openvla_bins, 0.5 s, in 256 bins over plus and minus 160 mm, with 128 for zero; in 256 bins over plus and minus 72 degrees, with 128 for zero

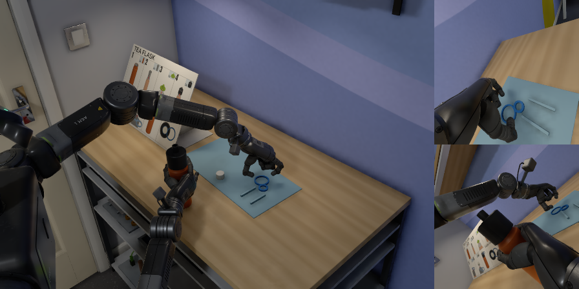R -135 70 1295, -46 -50 73, 87 -41 27, 25, tips 25 39 122, 20 100 125, 3 59 122, -15 65 123, -31 111 98. L 142 100 1350, 6 82 57, -100 6 1, 33, tips 16 -14 109, 15 -80 110, 6 -44 74, -10 -40 66, -22 -39 60. Base. Camera 900, -6 -82 -57

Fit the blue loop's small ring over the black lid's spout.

128 128 128 128 128 128 27 128 128 128 128 128 128 128 128 128 128 128 128 128 128 128 129 139 136 128 130 129 66 129 124 126 129 133 126 128 128 128 128 128 128 128 128 128 128 128 128
